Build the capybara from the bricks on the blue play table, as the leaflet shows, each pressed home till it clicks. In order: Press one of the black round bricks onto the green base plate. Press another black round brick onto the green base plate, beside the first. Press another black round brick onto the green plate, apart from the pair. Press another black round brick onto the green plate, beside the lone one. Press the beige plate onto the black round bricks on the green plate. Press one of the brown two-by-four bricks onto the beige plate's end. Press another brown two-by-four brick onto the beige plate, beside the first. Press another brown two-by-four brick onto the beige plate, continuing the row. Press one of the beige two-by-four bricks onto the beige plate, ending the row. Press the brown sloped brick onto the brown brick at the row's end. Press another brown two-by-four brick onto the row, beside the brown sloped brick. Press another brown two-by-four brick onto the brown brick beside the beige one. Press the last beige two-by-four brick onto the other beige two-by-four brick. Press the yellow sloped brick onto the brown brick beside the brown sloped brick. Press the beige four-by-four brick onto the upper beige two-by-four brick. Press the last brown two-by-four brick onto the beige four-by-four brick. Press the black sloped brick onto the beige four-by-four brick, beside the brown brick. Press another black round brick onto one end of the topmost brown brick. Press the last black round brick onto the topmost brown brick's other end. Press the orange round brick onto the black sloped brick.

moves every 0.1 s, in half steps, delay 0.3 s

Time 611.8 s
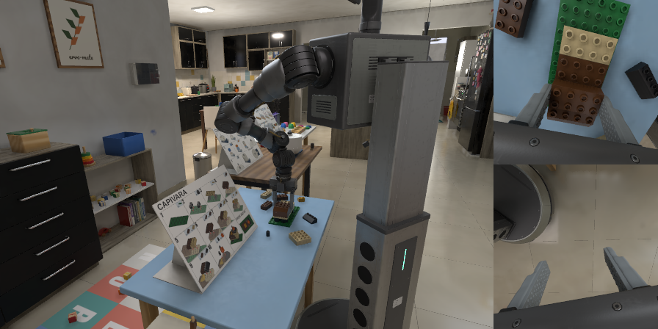C517 R663620587500600500520500598074e712517608 L536638536500600500593500463062e481539536

L500520500
L500512500
L500504500
L500502500
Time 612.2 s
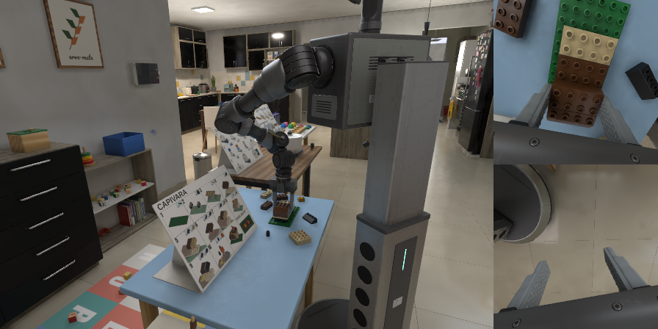C517 R663620587500600500520500598074e712517608 L536639536500600500593500463062e481539535

hold
hold
L500502500500500500512
hold
hold
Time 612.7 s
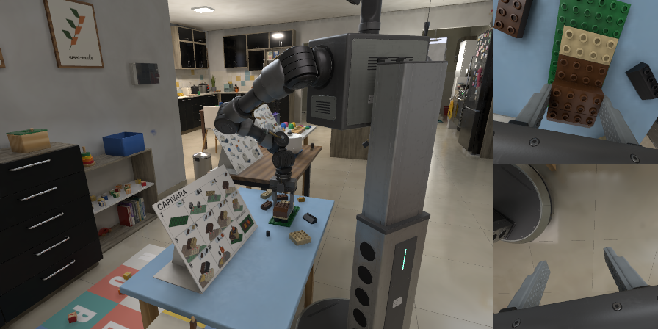C517 R663620587500600500520500598074e712517608 L536638536500600500593500463062e481539536

hold
hold
hold
L502486499
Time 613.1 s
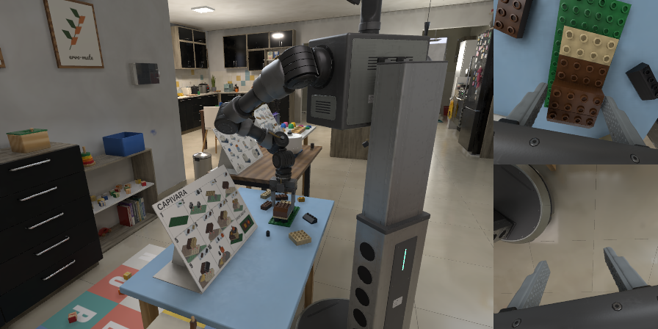C517 R663620587500600500520500598074e712517608 L536639536500600500593500463074e481539536

L500462500
L501454513500496500500
L502464536500490500500
L505480563500482500509
L506492591500474500500
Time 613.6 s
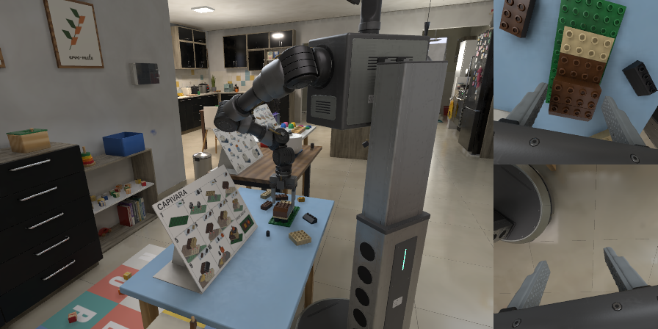C517 R663620587500600500520500598074e712517608 L536633537500600500593500464074e481535538

L507504608500468500500
L507512612500466500500e537492536
L507520608500468500500e543500534
L507526606500468500500e550508531
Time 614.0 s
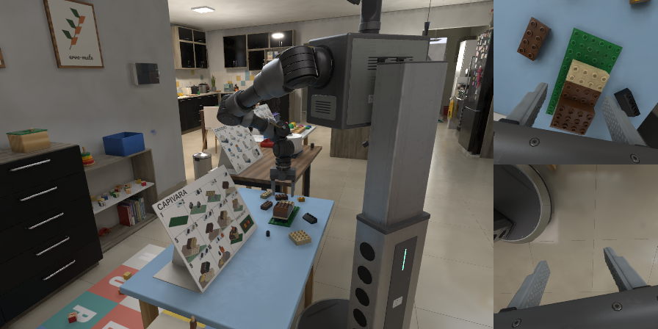C517 R663620587500600500520500598074e712517608 L538631554500600500598500481083e485532544

L505526602500470500500
L504520596502472499500
L504516575502478499500
L501520548503484501500
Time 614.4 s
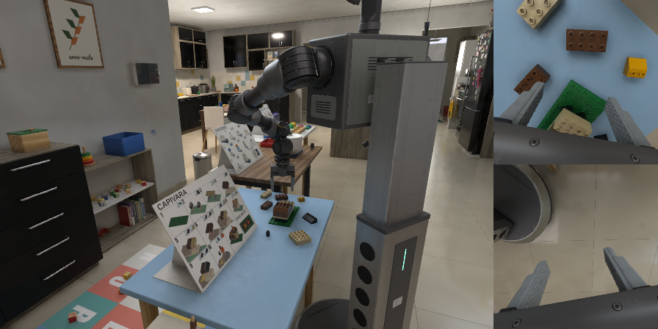C517 R663620587500600500520500598074e712517608 L539636577500600499600500504083e496533551

L501520523
L499512507500498500500
L498502501
hold
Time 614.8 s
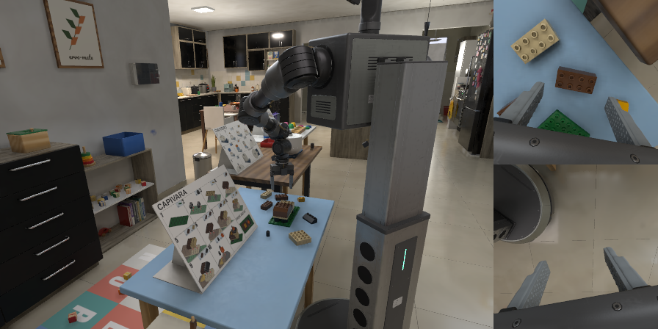C517 R663620587500600500520500598074e712517608 L540640589500600500599500516083e504535554

hold
L500522500
L500542500503500501500
L499548498
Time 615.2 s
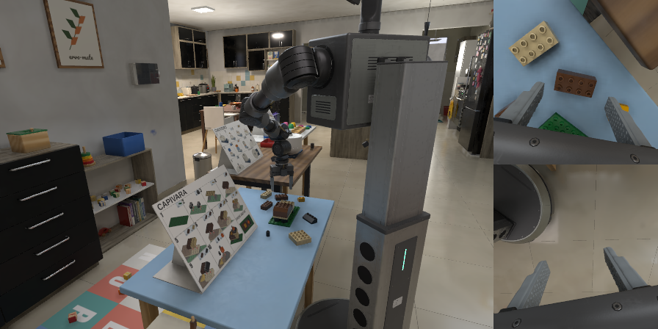C517 R663620587500600500520500598074e712517608 L540640589500600499599500517083e504535554

L497540499
L500528500
L500518500
hold
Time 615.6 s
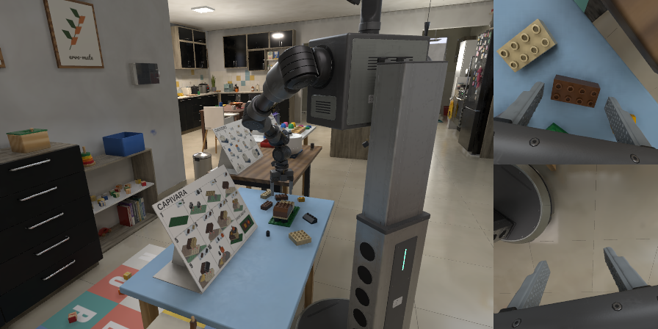C517 R663620587500600500520500598074e712517608 L540649589500600500599500517083e508541552

hold
L500500500
L500500500500500500460
L500500500500500500460
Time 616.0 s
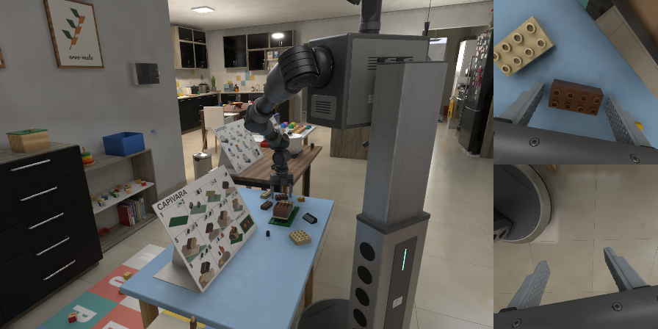C517 R663620587500600500520500598074e712517608 L540651589500600501599500517083e510542552

L500500500500500500460
L500500500500500500460
L499500498500500500490
L499500498500500500490
L500496500500500500490
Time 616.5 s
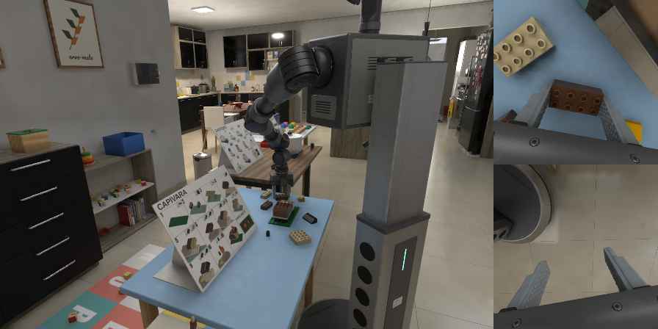C517 R663620587500600500520500598074e712517608 L540651589500600501599500517062e510542552

L500476500
L501454497
L499440483500506500500
L498436466500512500500
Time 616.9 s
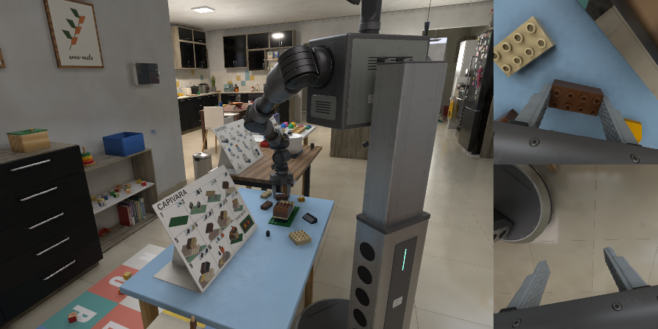C517 R663620587500600500520500598074e712517608 L540649589500600501599500517062e509541552

L498434444498518501500
L501432426497526499500
L502438414497530499500e446460486
L502450408498532501500e454468485
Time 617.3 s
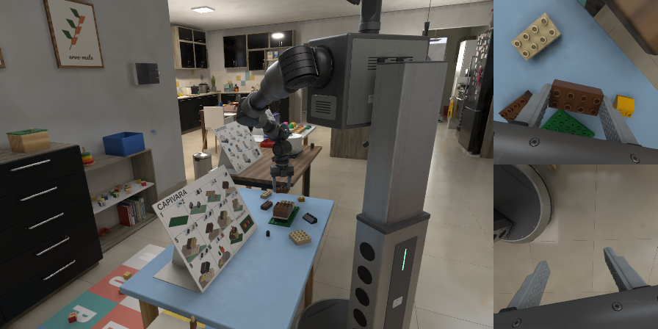C517 R663620587500600500520500598074e712517608 L539636582499600501600500509062e498533552

L500478404498534501500e466488482
L500502404499534498500
L499510418499528498500
L501506432500524500500
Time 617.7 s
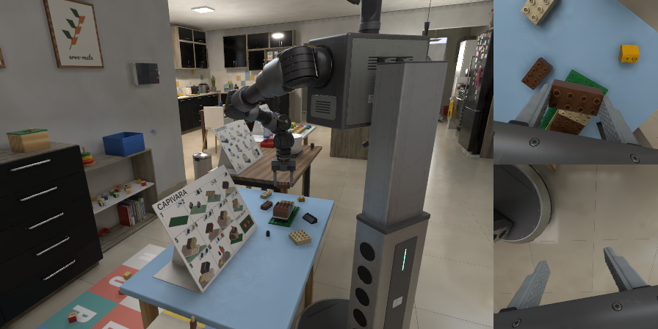C517 R663620587500600500520500598074e712517608 L540626563500600501599500485062e488527548

L501504443498520501500
L501506452498518501500
L500518470
L501528487500504500500
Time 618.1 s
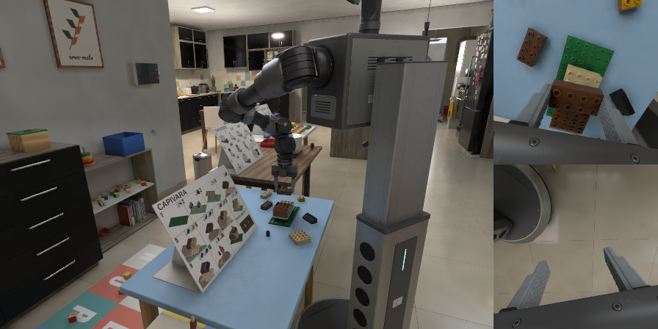C517 R663620587500600500520500598074e712517608 L539627549500600501595500469062e485530545

L499522498
hold
hold
hold
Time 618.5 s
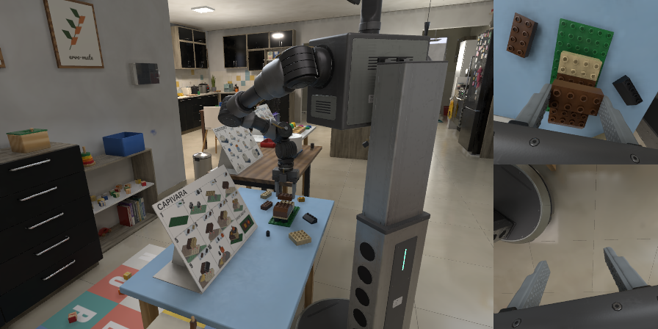C517 R663620587500600500520500598074e712517608 L539631544500600500593500463062e484534542

L501512497
L499524498
L498526496
L497520499
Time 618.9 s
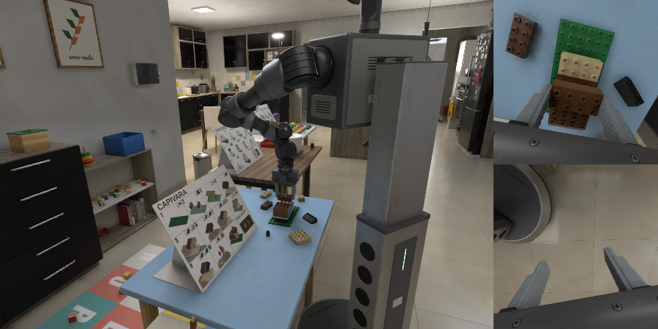C517 R663620587500600500520500598074e712517608 L540632544500600500593500463062e484535542

L499514498
L500512500
L500512500
L500514500
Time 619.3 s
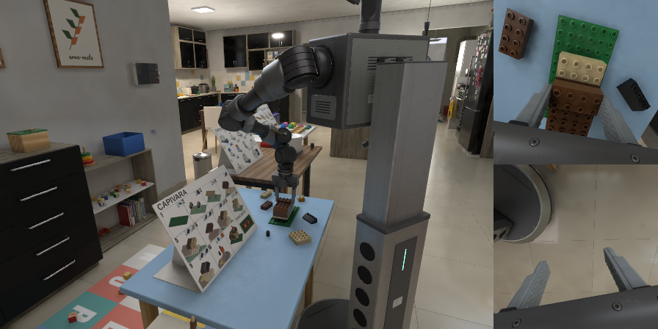C517 R663620587500600500520500598074e712517608 L539637543500600500593500463062e485538540

L500518500
L500520500
L500524500
L502522499
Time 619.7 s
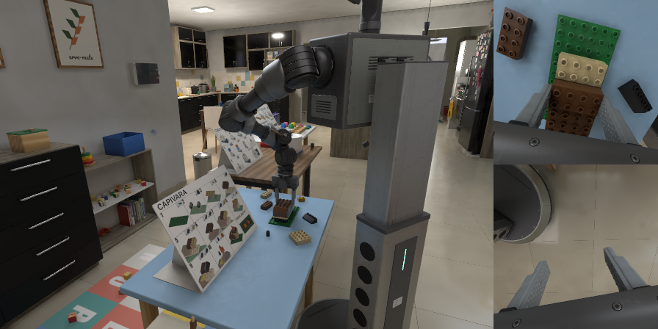C517 R663620587500600500520500598074e712517608 L539638543500600501593500463062e485538539

hold
hold
L500512500
L500504500
L500502500
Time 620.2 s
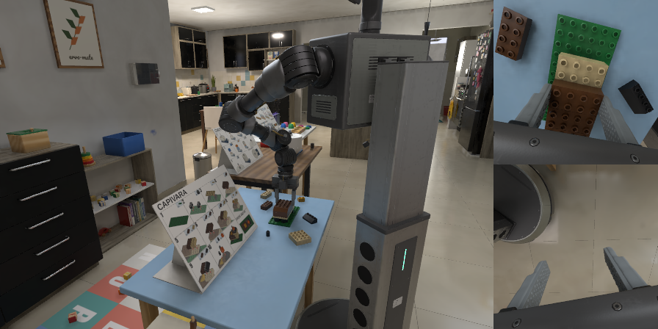C517 R663620587500600500520500598074e712517608 L539638543500600501593500463062e485539539

hold
hold
hold
L500502500500500500512
hold
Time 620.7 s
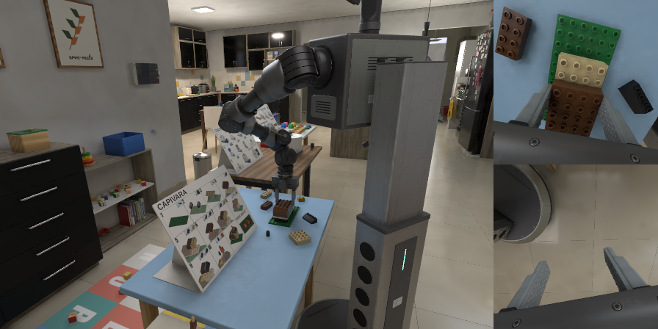C517 R663620587500600500520500598074e712517608 L539638543500600501593500463062e485539539

hold
hold
L502496499
L502476499
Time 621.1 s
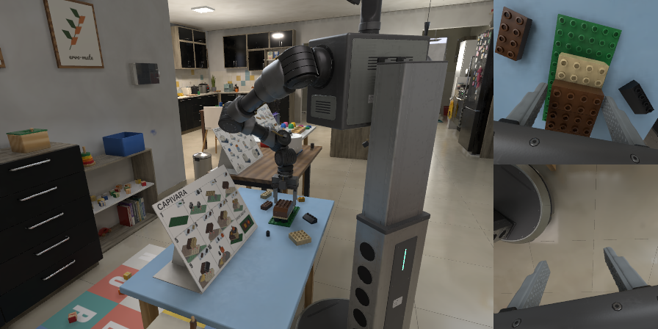C517 R663620587500600500520500598074e712517608 L539639544500600501593500463074e485539539

L499456503500498500500
L491456519500486500500e492464517
L486472539500472500509e493468514
L479490561500456500500
L471502580498442501500
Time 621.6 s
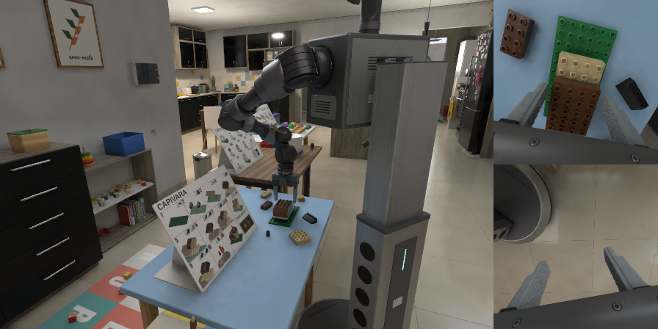C517 R663620587500600500520500598074e712517608 L539632544500600501593500464074e484534541

L466508589497436499500
L467512590499434498500
L464516589500434500500
L466518589501434502500
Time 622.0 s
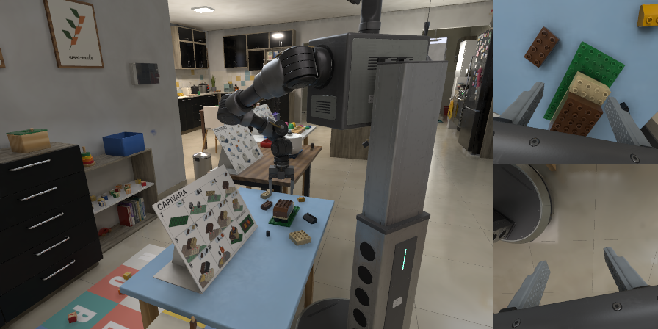C517 R663620587500600500520500598074e712517608 L535631556500600500600500493083e483531542

L466518589501434502500
L468518588502436499500
L471516584502440499500
L474512576501448502500
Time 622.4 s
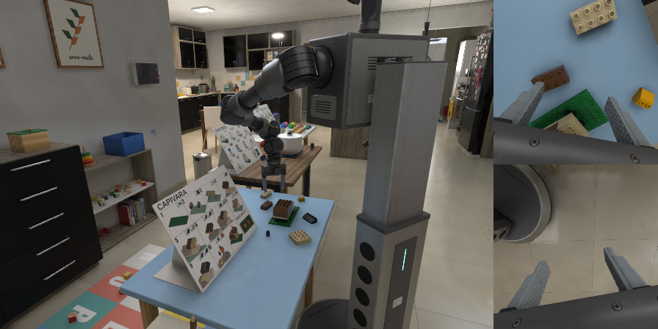C517 R663620587500600500520500598074e712517608 L527634578500600499589500546083e488533545

L483516557501462502500
L490520533503478501500
L497516512
hold
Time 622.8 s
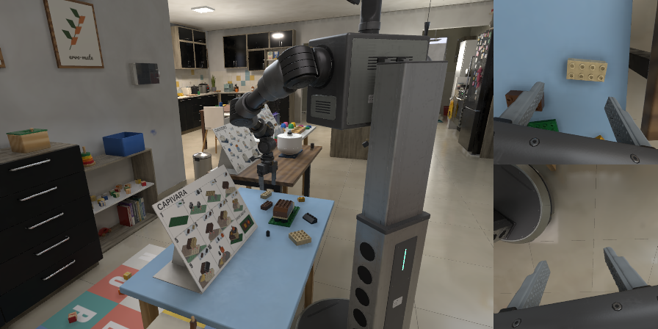C517 R663620587500600500520500598074e712517608 L521637595500600499562500578083e498536550

L500500500
L498498501500500500500
hold
hold
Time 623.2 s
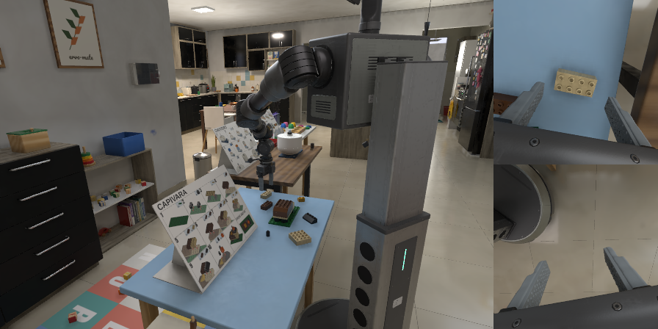C517 R663620587500600500520500598074e712517608 L521640597500600500557500582083e500537551

L500522500
L499542498
L499548498
L500542500
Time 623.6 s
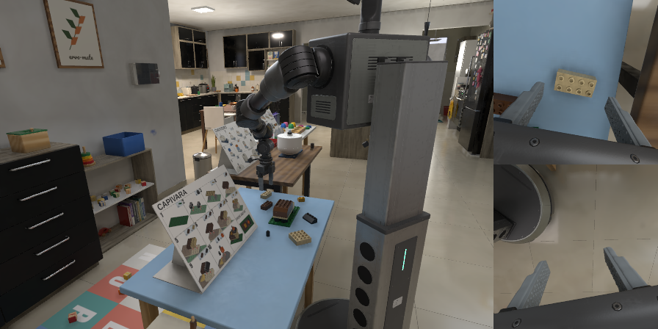C517 R663620587500600500520500598074e712517608 L521640598500600500557500582083e501538551

L500530500
L500518500501500502460
L498508501501500502460
L499502498500500500460
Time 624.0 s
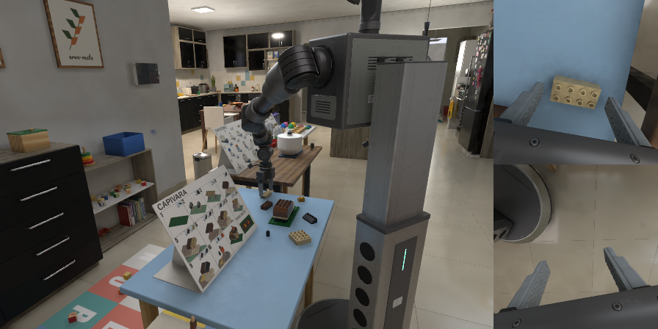C517 R663620587500600500520500598074e712517608 L521650597500600500557500582083e508543551

L500500500500500500460
L500500500500500500490
L502500499500500500490
L502496499500500500490
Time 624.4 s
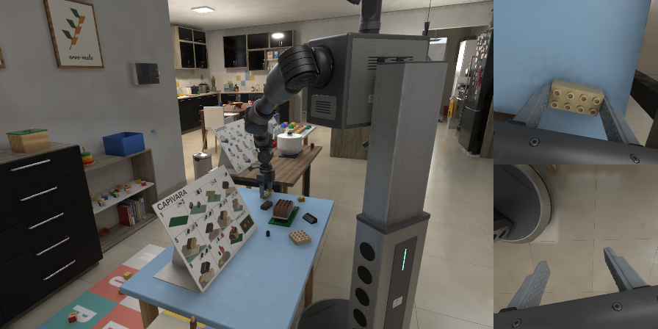C517 R663620587500600500520500598074e712517608 L520651597500600500557500582063e509544551

L500476500
L499454498500502500500
L503440488500510500500
L512434473499522498500
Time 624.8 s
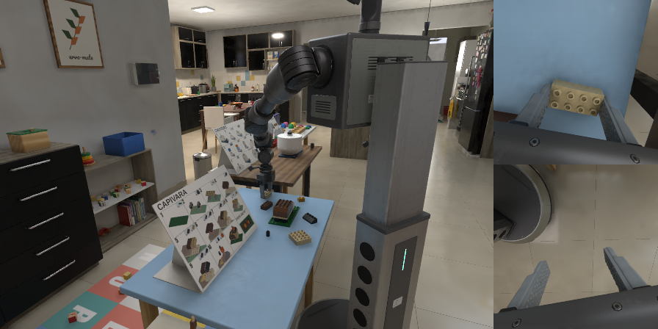C517 R663620587500600500520500598074e712517608 L521651597500600500557500582062e507543551

L520430456499536498500e438454492
L529430440498550501500e441450490
L535438429498558501500e451458488
L535452424497562499500e466468491
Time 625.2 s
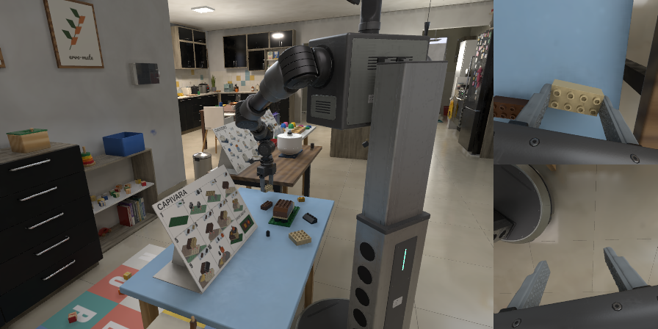C517 R663620587500600500520500598074e712517608 L522638594500600501566500575062e494534549

L537478423497564499500
L537500423497564499500
L538510422500564500500
L537510423500564500500
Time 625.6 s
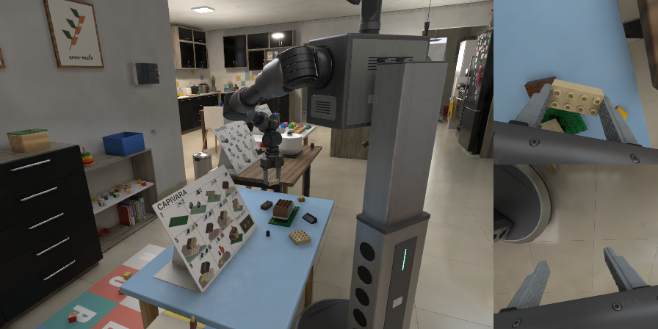C517 R663620587500600500520500598074e712517608 L529626579500600501591500541062e486528547

L536506426500562500500
L533502431498558501500
L530502443498548501500
L521506458500536500500
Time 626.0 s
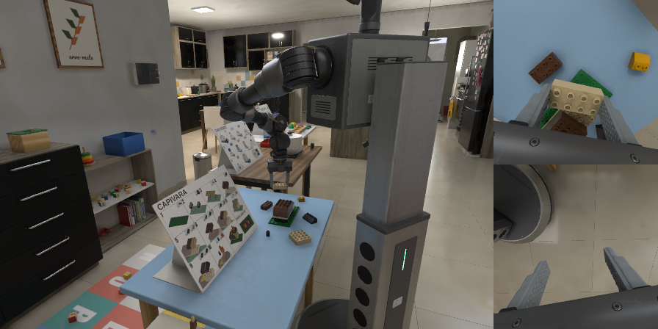C517 R663620587500600500520500598074e712517608 L537627563500600501600500495062e486530546

L511518476499520498500
L504526489
L499520498
hold
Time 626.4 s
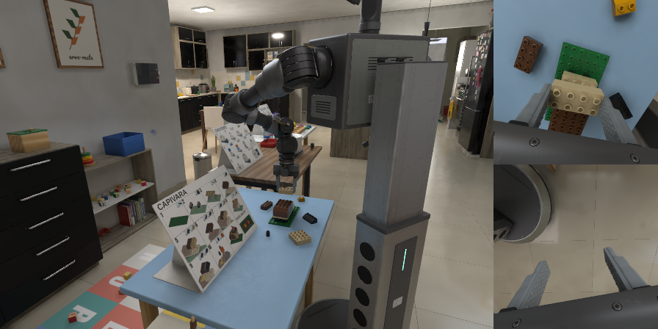C517 R663620587500600500520500598074e712517608 L542628553500600500594500466062e488531546

hold
hold
L500512500
L499524498
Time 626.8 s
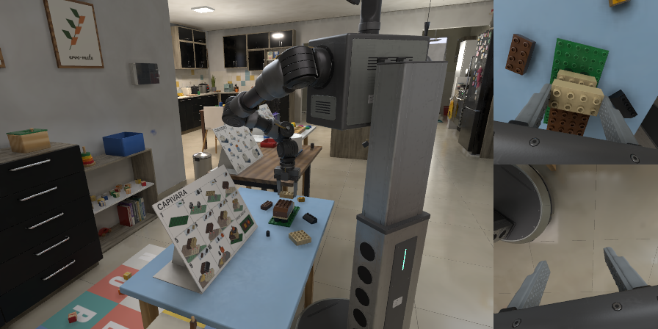C517 R663620587500600500520500598074e712517608 L542632551500600500593500463062e488534545

L498526496
L499520498
L499516498
L501512497
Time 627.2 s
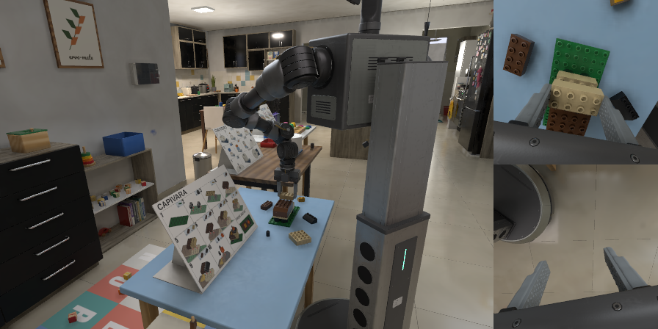C517 R663620587500600500520500598074e712517608 L542634551500600500593500463062e488536544

L500512500
L500514500
L500518500
L500522500
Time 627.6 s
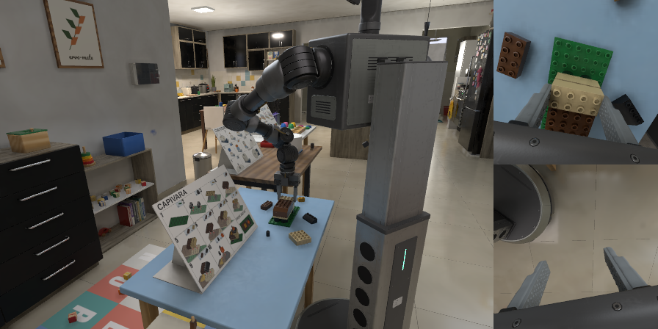C517 R663620587500600500520500598074e712517608 L542638551500600500593500463062e489538543

L500520500
L500522500
hold
hold
